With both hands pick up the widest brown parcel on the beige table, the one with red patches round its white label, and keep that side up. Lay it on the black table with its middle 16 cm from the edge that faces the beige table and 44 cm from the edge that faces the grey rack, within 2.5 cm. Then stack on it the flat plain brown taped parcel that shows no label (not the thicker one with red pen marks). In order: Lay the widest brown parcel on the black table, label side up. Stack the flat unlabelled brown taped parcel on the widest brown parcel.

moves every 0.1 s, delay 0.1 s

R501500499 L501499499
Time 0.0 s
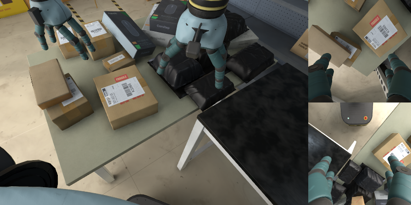C555 R521566320500600500406500534112t519434631i519566631m481566631r481434631e582523275 L439575354500600500594500466112t519566631i519434631m481434631r481566631e391534296

R497504502501500502500 L502503501500500498500
R491510507502500505500 L503508505499500496500
R484520515503500508500 L504516510497500492500
R477528522504500511500 L506522514496500489500
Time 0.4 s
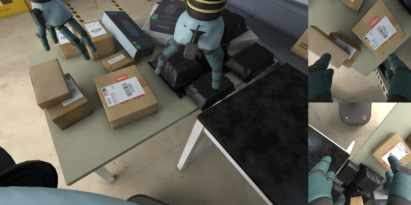C555 R519568321497600501406497534112t519434631i519566631m481566631r481434631e582524275 L439576355503600499594497466112t519566631i519434631m481434631r481566631e391534296

R471535528505500514500 L507528518496500486500
R467540531506500516500 L509532521495500484500
R466544532506500518500e490533512 L509535521495500483500
R467547532507500518500e489534511 L509537521495499483500
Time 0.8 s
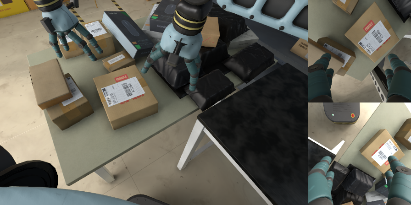C555 R510579331483598506407482533112t519434631i519566631m481566631r481434631e579531279 L442586361518598493592481467112t519566631i519434631m481434631r481566631e392535298

R470551530507500518500 L508540520496499483500
R472554527507500517500 L507543518496499484500
R476554523506500516500 L506544515496500485500
R480552519506500514500 L506542512496500486500
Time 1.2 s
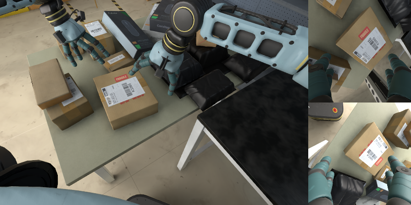C555 R499596341464593512413462531112t519434631i519566631m481566631r481434631e576543282 L445599367536592487587462469112t519566631i519434631m481434631r481566631e396538303

R484544515505500512500 L505535510497500489500
R488534511504500509500 L503527507498499491500
R492522506503500506500 L502518504
R497511503
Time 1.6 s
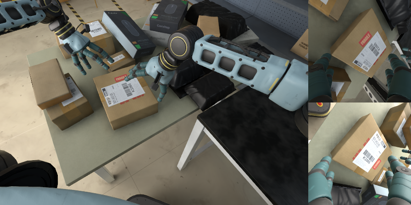C555 R494610346453587516418450529112t519434631i519566631m481566631r481434631e573555282 L447610371547587483582450471112t519566631i519434631m481434631r481566631e400543308

R499504500
hold
hold
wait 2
R501499498 L501498497
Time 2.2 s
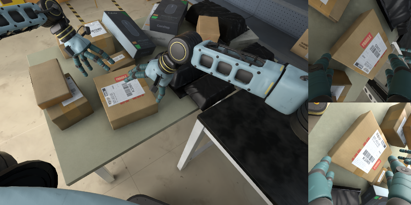C555 R493612347451586517419449528112t519434631i519566631m481566631r481434631e573558283 L447612371548586483581449472112t519566631i519434631m481434631r481566631e401544309

R501499497
hold
L501498498
hold
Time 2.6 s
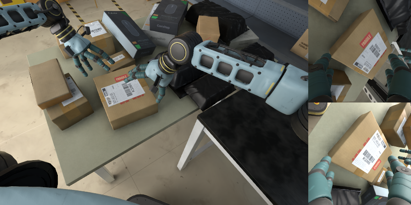C555 R493612347451586517419449528112t519434631i519566631m481566631r481434631e573558282 L447611371548586483581449472112t519566631i519434631m481434631r481566631e401544308

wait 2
R501505499e498500500 L501506498
R501513499 L501513498
R501522499 L502522498
R500528499 L502527498
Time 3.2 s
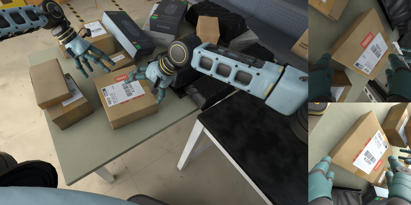C555 R493614347451586517419449528112t519434631i519566631m481566631r481434631e573558283 L447614371548586483581449471112t519566631i519434631m481434631r481566631e401545309

R500531498 L502531498
R499531498 L502531497
R497526499 L504526497
R495519500 L507519496
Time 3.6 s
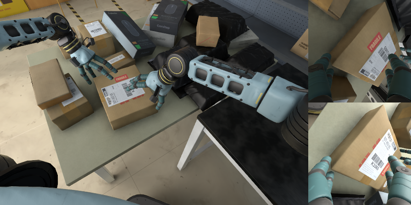C555 R493624347451586517419449528112t519434631i519566631m481566631r481434631e571563282 L448624370548586483581449472112t519566631i519434631m481434631r481566631e403548310

R493512501 L509511496
R491506502 L510506495
R491502502 L510502495
R492500502 L509500496
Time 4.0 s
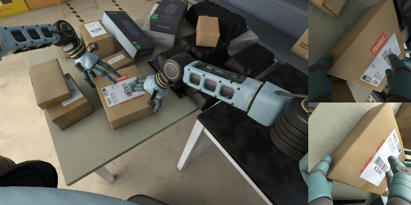C555 R490629348452586517419449528112t519434631i519566631m481566631r481433631e568566282 L450628369548586483581449472112t519566631i519433631m481434631r481566631e404550311

L507499496
R496500500t500503501r500503501 Li500505502
Rr500505502 Li500508503m500503501
Rt500506503r500506503 Li500510504m500504502
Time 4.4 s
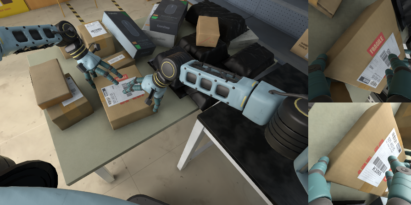C555 R489629348452586517419450529112t519430629i519566631m481566631r481430629e565566283 L452628369547586484582450471112t519566631i519427628m481431630r481566631e404550311

Rr500507503 Li500511505m500505502
Rt499507503r500508503 Li500513505m500506502
R498499499t499507503r500508503 L503499498i500514506m500507503
R497497499t499508503r500508503 L503497498i500515506m500507503
R497494500r500509503 L504494498i500516506m500508503
R497490500t499508503 L504490497i500517506
R497484499t499509503r500510504e501490502 L504484497i500519507m500509503
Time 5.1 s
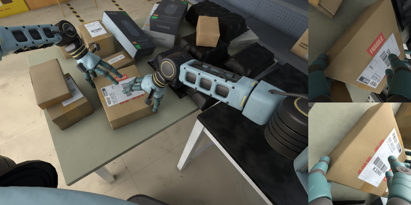C555 R489628348453587516418450529112t519431630i519566631m481566631r481431630e565566282 L452628369547587484582450471112t519566631i519428628m481431630r481566631e404549311

R497477498t499510503e502488502 L504478496i500520507
R497472498r500511504e501486503 L504473496i500521507m500510504
R497468498t499511504r500512505 L505469496i500522507m500510504
R497469499t499512504r500513505 L505470497i500523507m500511504
